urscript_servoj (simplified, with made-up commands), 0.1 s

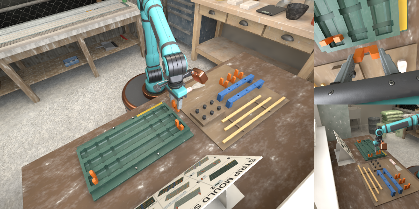R joints 40 3 103 1 75 -108, 532 -395 103, 0 1 -100, -92 38 0, 51. Base. Camera 822 -851 695, -45 50 -74, 80 59 -9
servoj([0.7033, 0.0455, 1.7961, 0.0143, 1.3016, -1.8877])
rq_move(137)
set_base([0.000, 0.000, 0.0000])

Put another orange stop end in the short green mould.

servoj([0.8138, 0.1007, 1.7325, 0.0045, 1.3084, -1.9958])
rq_move(159)
set_base([0.000, 0.000, -0.0001])
